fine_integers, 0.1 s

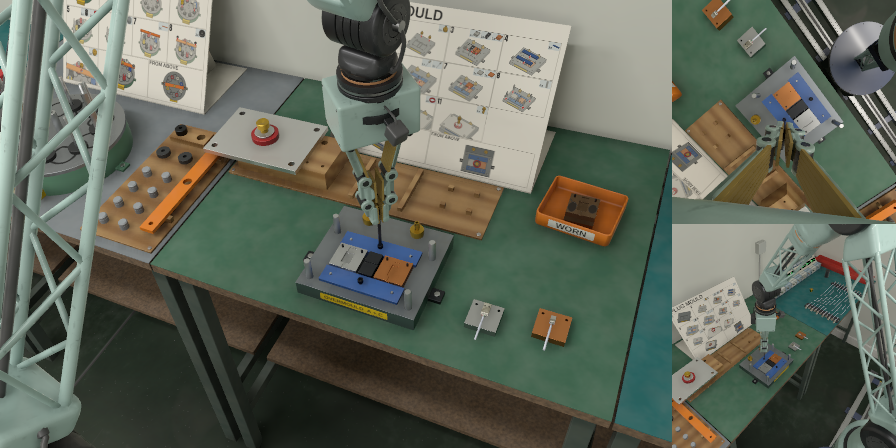R 641 -115 906, 0 1 -100, -69 72 1, 3. Base. Camera -55 -458 1672, 60 36 -72, 44 -90 -9
64142,-11465,90589,11687,-29138,-118,344,0,0,0

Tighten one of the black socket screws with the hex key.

64171,-11637,90489,6057,-30830,-51,0,-2,-17,1
